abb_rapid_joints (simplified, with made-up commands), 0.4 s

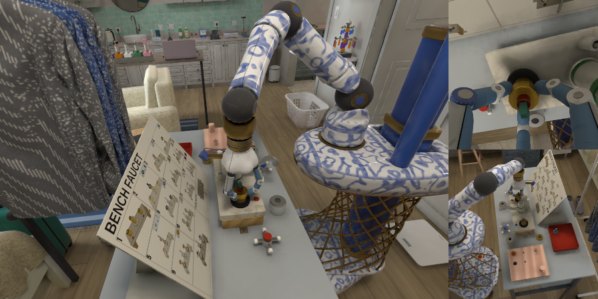R joints 4 45 58 99 -44 61 -166, 441 282 99, 0 0 -100, -56 -83 0, 36, tips 0 -25 145, 22 13 146, -23 14 146. Torso joints 519. Base. Camera 446 729 536, 6 -83 -56, -100 -4 -4
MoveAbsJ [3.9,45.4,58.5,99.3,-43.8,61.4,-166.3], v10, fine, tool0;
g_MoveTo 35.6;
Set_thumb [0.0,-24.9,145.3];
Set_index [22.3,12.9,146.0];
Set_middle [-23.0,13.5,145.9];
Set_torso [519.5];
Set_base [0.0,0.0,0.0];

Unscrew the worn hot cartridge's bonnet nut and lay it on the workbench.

MoveAbsJ [2.6,43.8,56.1,99.5,-41.5,60.2,-151.2], v30, fine, tool0;
g_MoveTo 43.0;
Set_thumb [0.0,-30.1,145.4];
Set_index [25.6,15.7,146.2];
Set_middle [-27.1,15.1,146.1];
Set_base [0.2,-0.1,0.0];
